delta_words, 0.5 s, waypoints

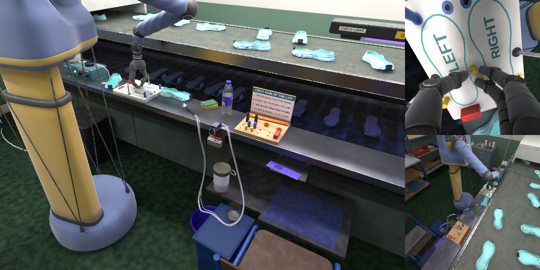R -443 763 1803, -5 100 -6, -79 -8 -61, 17, tips 0 -20 176, 15 23 178, -15 15 177. Base. Camera 1562, 0 55 83, 100 -1 0

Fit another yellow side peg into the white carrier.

R up 14 open 3t500499500i500499500m500505501 B500500500
